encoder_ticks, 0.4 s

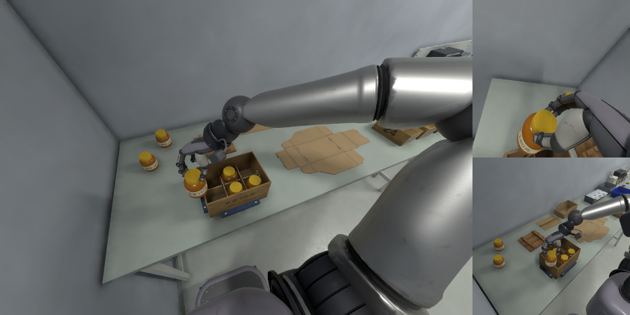R joints 161 35 33 123 -11 -31 -17, 377 9 1017, -25 23 -94, 65 76 1, 33, tips 13 16 104, 20 62 105, 4 62 105, -8 35 48. Torso joints 685. Base. Camera 124 -26 1354, 62 -20 -76, -31 -95 0
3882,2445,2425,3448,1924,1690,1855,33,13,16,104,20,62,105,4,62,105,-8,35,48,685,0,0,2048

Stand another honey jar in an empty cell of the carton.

3974,2517,2314,3500,1885,1669,1856,18,15,47,93,18,46,101,4,46,100,-8,36,47,685,0,0,2048
